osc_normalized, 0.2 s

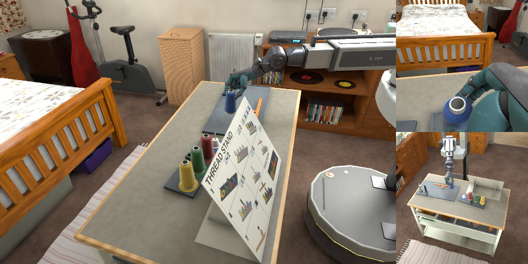R 738 250 176, 30 53 -79, 89 -46 2, 37, tips 15 21 122, 23 73 123, 6 73 123, -8 29 65, -17 31 57. Base. Camera 496 1202 703, 32 -74 -59, -94 -34 -8

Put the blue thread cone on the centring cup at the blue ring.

[0.049, 0.188, 0.019, 0.004, -0.003, 0.218, 0.52, 0.000, 0.000, 0.000, 0.000, 0.000, 0.000, 0.000, 0.000, 0.000, 0.000, 0.000, 0.000, 0.000, 0.000, 0.000, 0.000, 0.000, 0.000]
